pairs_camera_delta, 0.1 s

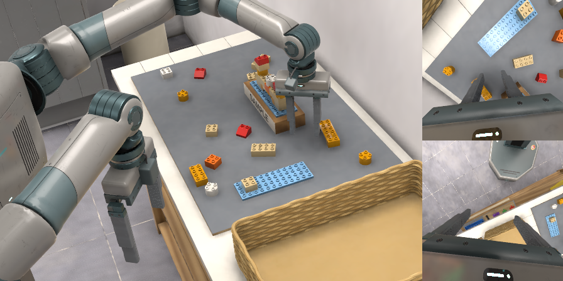R -121 160 1283, 12 78 61, 27 -62 74, 128. L 240 -28 1805, 12 79 61, -96 -7 27, 50. Base. Camera 1931, -13 -78 -61

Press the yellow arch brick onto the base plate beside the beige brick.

R: position x=+0 y=+0 z=+0 | L: position x=+51 y=-23 z=+35 rotation rx=-2.2 ry=-13.8 rz=-11.3 | base forward=+0 left=+0 turn_left=+0.0
